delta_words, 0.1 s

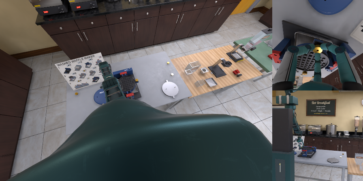R -201 773 420, 13 98 14, -14 -12 98, 21, tips 0 -18 150, 16 9 151, -17 10 152. Base. Camera 905, 0 90 43, 100 0 0

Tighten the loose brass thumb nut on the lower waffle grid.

R right 1 away 1 tipaway 2 cw 26 tipleft 1 close 15t500521488i471483479m530482477 B500500500
